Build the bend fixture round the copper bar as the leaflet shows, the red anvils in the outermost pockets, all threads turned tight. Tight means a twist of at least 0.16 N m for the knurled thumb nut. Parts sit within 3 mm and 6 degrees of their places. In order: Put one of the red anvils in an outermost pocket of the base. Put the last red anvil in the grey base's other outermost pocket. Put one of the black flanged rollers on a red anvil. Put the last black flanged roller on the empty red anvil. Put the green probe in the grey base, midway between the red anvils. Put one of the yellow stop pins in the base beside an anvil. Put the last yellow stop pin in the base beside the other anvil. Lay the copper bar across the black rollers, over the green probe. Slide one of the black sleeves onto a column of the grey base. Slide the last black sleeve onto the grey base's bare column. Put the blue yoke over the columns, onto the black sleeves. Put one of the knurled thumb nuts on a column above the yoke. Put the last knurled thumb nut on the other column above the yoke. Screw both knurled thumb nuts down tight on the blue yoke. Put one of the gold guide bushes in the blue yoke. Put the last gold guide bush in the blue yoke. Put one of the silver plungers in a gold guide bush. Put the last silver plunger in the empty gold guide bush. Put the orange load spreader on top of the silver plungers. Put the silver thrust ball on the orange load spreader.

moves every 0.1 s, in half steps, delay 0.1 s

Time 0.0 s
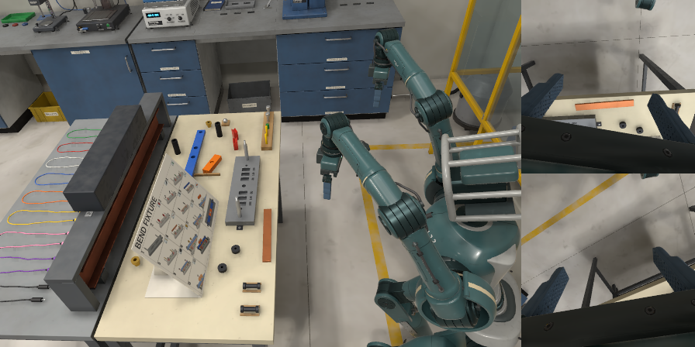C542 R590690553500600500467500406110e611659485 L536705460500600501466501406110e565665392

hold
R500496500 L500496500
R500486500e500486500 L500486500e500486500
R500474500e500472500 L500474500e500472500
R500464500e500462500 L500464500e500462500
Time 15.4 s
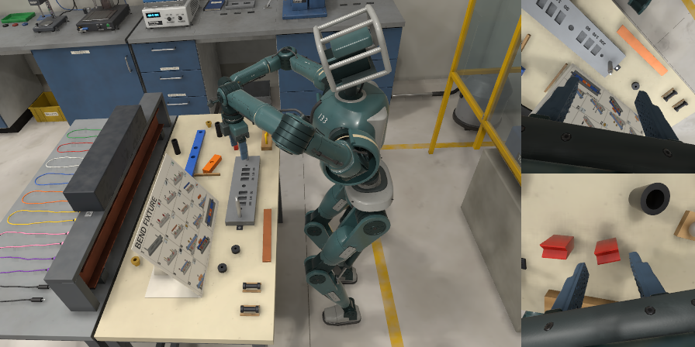C542 R444756619500600499461500592054e513690647 L465701493499600500549501413074e508641429

L504562417500470500500e512558427
L505562419500470500500e516562430
L504562420498470499500e518572432
L503564419498470499500e523578435
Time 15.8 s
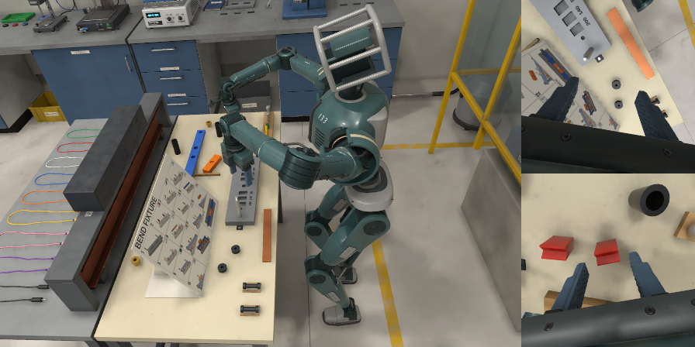C542 R444756619499600499460500592054e513690647 L466715475499600501568501427074e512656413

L503564419499468502500e532578440
L504562417499468502500e538572448
L504562417500470500500e541574454
L503562419498470499500
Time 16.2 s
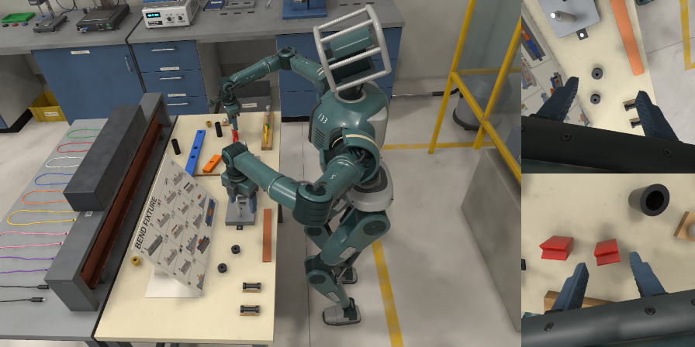C542 R444756619499600499460500592054e513690647 L466729457499600501584501445074e520673401

L503562419498470499500
L504564420500470500500
L504564420500470500500
L503562419499470502500
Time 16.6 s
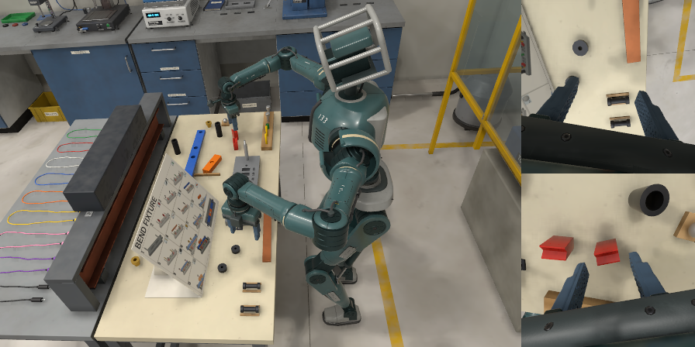C542 R444756619499600499460500592054e513690647 L467743438500600501594500466074e530684395

L503562422499470502500
L503564424500472500500
L502562432500474500500
L502550454500482500500
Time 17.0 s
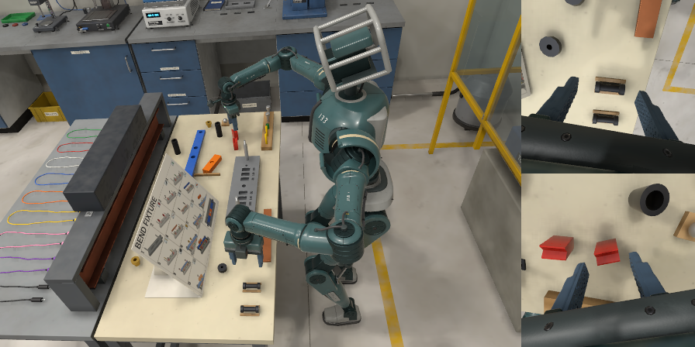C542 R444756619499600499460500592054e513690647 L468757421500600501599500488074e537690393

L501534477499490502500
L501516493
hold
L500500500
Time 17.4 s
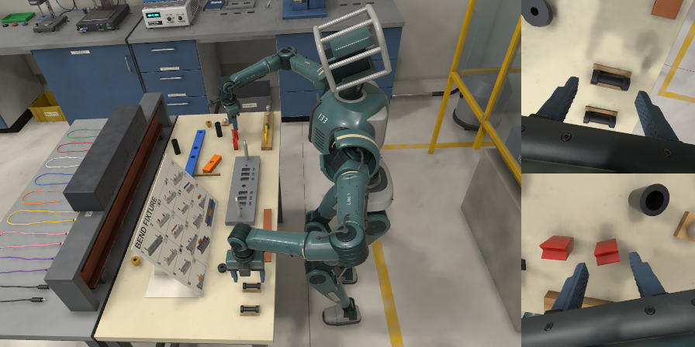C542 R444756619499600499460500592054e513690647 L468764416499600500600501495074e538691393

hold
R498502499
R500510500
R501520498500502500500
R501536498499502502500
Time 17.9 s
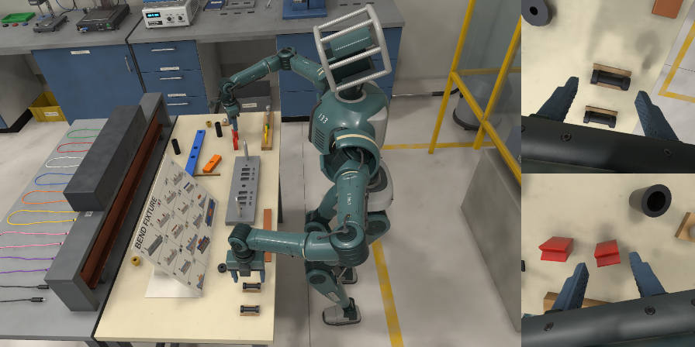C542 R444758619499600500461500592054e513691647 L468764416499600500600501494074e538691393

R501546498
R503540500
R501526498
R500512500
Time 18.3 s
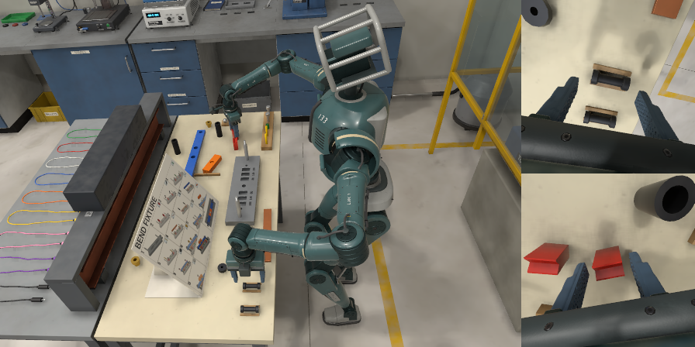C542 R444766618499600499461500592054e513694647 L468763416499600500600501494074e538691393

hold
hold
R500500500500500500460
R500500500500500500460
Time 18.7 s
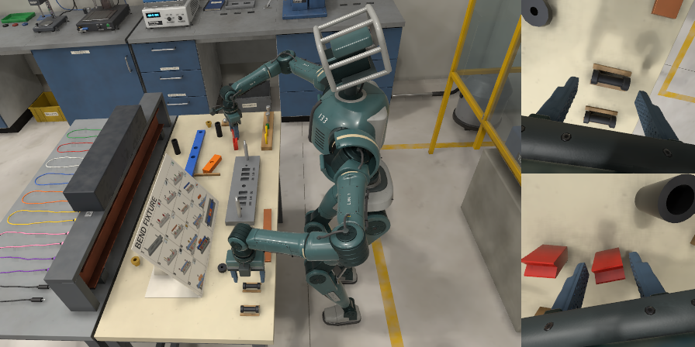C542 R444767618499600499461500592048e513694647 L468763416499600500600501494074e538691393

R500500500500500500460
R500500500500500500461
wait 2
R500498500
R500482500
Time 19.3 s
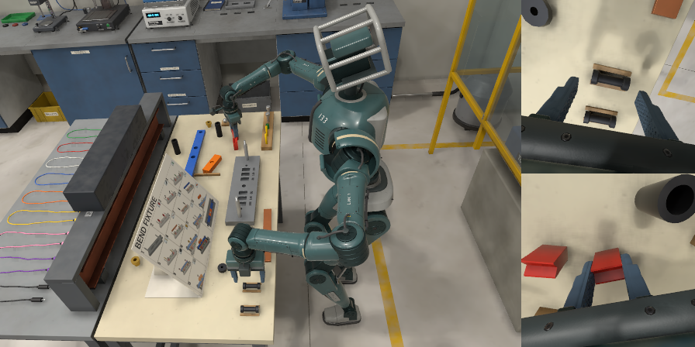C542 R444767618499600499461500592034e513694647 L468763416499600500600501494074e538691393

R500462500
R498430499
R498404499
R500392497
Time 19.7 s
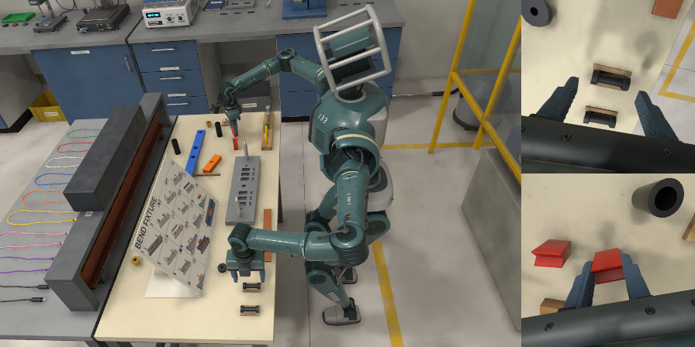C542 R444756618498600499461500592034e514690648 L468763416499600500600501494074e538691393

R501394493500496500500
R505402475500486500500e495460493
R510414454500478500500
R514440436501470498500
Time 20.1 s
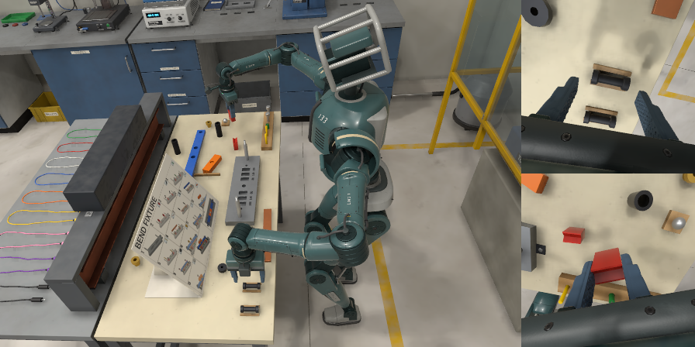C542 R445733615498600499455500589034e514682647 L468763416499600500600501494074e538691393

R516468428501464498500
R517488426500464500500
R517494426500464500500
R517498426500462500500
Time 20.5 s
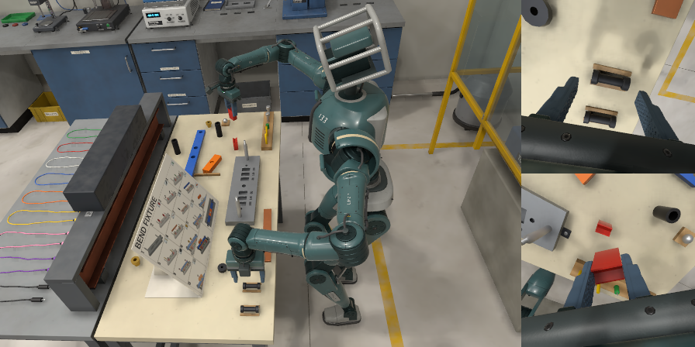C542 R449727599499600500433499574034e509680643 L468764416499600500600501494074e538691393

R516500425498464499500
R517500426498464499500e473490473
R519498424500462500500
R517498426500464500500
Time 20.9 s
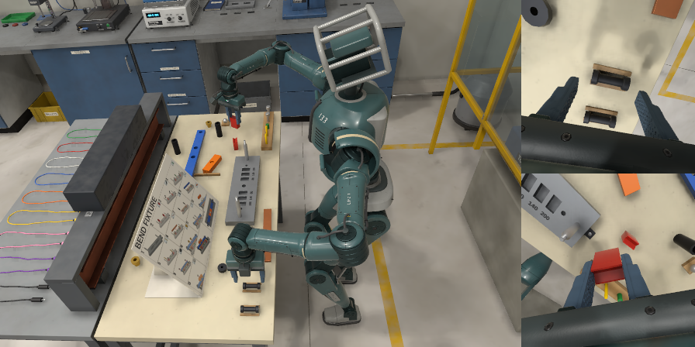C542 R453727582499600499415500552034e503678637 L468764416499600500600501494074e538691393

R517498426500464500500
R517504426500464500500
R517514426500464500500
R516536430500466500500
